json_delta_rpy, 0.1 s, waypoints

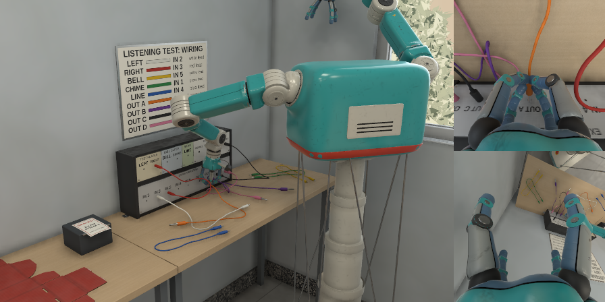R 479 -91 1488, 14 10 -98, -17 98 7, 126, tips 0 -73 123, 72 0 123, 0 72 123, -72 0 123. L 377 429 827, 15 9 -98, -97 20 -13, 7, tips 0 6 121, 7 0 121, 0 -14 123, -14 0 123. Base. Camera -1316 776 1485, 93 -23 -29, -24 -97 -1

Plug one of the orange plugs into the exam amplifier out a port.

{"right": {"position": {"x": 1.8, "y": 0.7, "z": -0.6}, "rotation": {"roll": -0.2, "pitch": 0.5, "yaw": -0.7}, "middle": {"middle_x": 0.0, "middle_y": -0.1, "middle_z": 0.0}}, "left": {"position": {"x": 5.3, "y": 3.8, "z": 1.1}, "rotation": {"roll": 1.0, "pitch": -1.0, "yaw": 0.5}, "grip": 0.00, "thumb": {"thumb_x": 0.0, "thumb_y": -22.0, "thumb_z": -18.0}, "index": {"index_x": -33.0, "index_y": 0.0, "index_z": -31.0}, "middle": {"middle_x": 0.0, "middle_y": 37.0, "middle_z": -33.0}, "ring": {"ring_x": 38.0, "ring_y": 0.0, "ring_z": -33.0}}, "base": {"forward": -1.1, "left": 0.0, "turn_left": 0.1}}
